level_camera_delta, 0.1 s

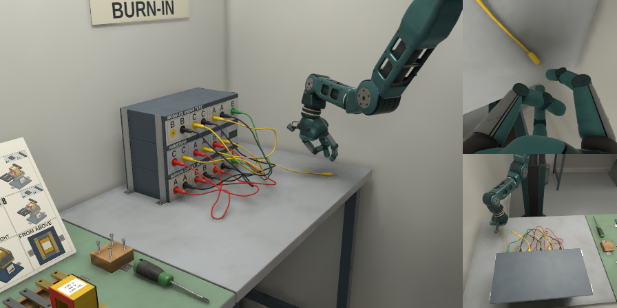R 305 518 1420, 44 89 12, 86 -46 24, 30, tips 0 30 106, 18 10 152, -17 10 152. Base. Camera 1441, 0 34 94, 100 1 0

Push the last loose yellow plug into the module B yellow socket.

R496517507499526505499t500500500i500500500m500500500 B500500500
